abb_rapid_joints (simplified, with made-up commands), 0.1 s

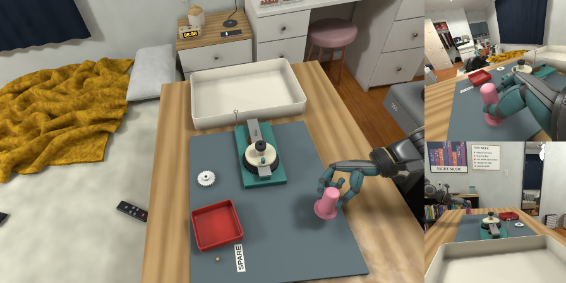R joints -92 45 -52 133 37 -29 89, 466 227 104, 58 59 -56, 71 -70 0, 14, tips 13 21 104, 13 57 105, 5 38 53. Torso joints 544. Base. Camera 669 484 634, 6 -66 -75, -99 7 -14
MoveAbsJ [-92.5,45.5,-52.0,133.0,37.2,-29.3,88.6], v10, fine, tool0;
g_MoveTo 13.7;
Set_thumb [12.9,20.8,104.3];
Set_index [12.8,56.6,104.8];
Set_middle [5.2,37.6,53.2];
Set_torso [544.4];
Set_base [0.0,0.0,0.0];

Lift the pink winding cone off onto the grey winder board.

MoveAbsJ [-91.1,51.9,-46.2,129.8,40.2,-31.7,91.0], v300, fine, tool0;
g_MoveTo 0.4;
Set_thumb [18.1,59.8,83.5];
Set_index [19.9,19.1,83.0];
Set_middle [5.2,37.7,53.2];
Set_base [0.1,0.2,0.0];
